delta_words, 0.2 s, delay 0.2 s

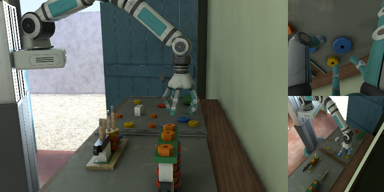R 143 293 1050, 0 100 0, 100 0 -9, 77, tips 0 -46 146, 112 -36 129, 27 38 147, -28 38 147, -113 -37 129. Base. Camera 358, -1 22 98, 100 3 0

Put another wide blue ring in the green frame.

R right 12 down 17 away 13 tipaway 0 open 1t500500500i500500500m500500499r500500500l500500500 B500500500
